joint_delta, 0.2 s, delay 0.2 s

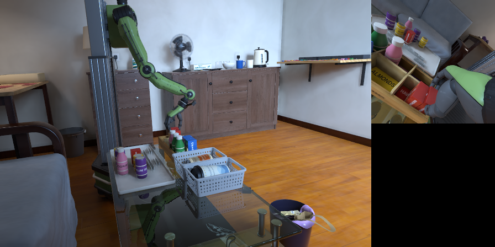R joints 15 9 48 -101 160, 321 -289 518, -3 5 -100, -97 -23 2, 42, tips 15 17 124, 23 74 125, 6 75 125, -10 42 56. Torso joints 636. Base. Camera 252 -1746 903, 9 97 -24, 99 -11 -4

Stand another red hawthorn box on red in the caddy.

R514499457530498485t501511498i499494499m500494499r500499501 B500500500
